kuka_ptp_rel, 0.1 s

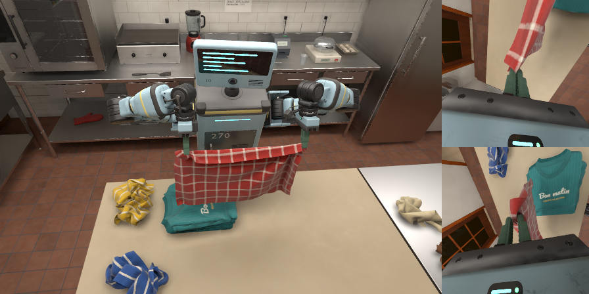R joints 141 45 -83 107 109 -106 -26, 408 -217 1325, 32 -1 -95, -95 -1 -32, 12. L joints 144 49 -87 108 -70 105 -28, 405 237 1323, 31 1 -95, -95 0 -31, 2. Torso joints 490. Base. Camera 1153 -186 2004, -74 10 -67, 10 99 3

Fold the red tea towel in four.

R: GRIP(6.7)
L: GRIP(0.0)
